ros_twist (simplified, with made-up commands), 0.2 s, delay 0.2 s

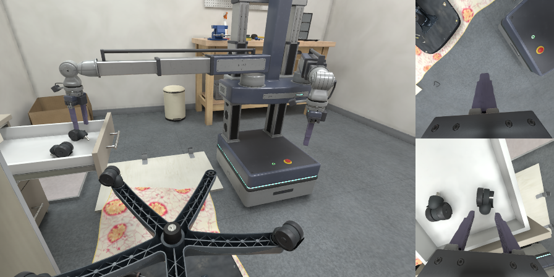R 105 -1026 572, -2 -6 -100, -88 48 -1, 48. L 500 -143 573, 0 0 -100, -83 56 0, 0. Camera 1096 -730 956, -85 26 -45, 28 96 2

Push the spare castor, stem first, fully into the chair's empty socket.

right_twist: {linear: {x: 0.030, y: -0.009, z: 0.001}, angular: {x: -0.04, y: 0.00, z: 0.04}}
right_gripper: {position: 0.080}
left_twist: {linear: {x: 0.000, y: 0.000, z: 0.000}, angular: {x: 0.00, y: 0.00, z: 0.00}}
left_gripper: {position: 0.000}
